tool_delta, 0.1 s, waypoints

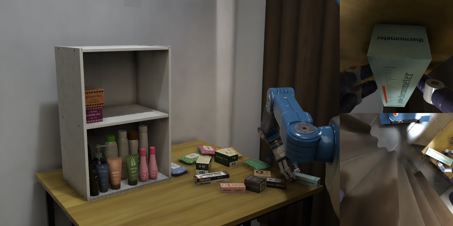R 813 153 1448, 0 100 0, -98 0 19, 126, tips 0 -75 146, 12 74 147, -12 74 147. L 563 626 1549, 47 79 -40, 64 0 77, 45, tips 0 31 146, 12 -31 146, -12 -31 146. Camera 649, 0 21 98, 100 0 0

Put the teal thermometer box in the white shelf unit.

R500500500500500500500 L500501499501501499491t500495500i500504500m500504500
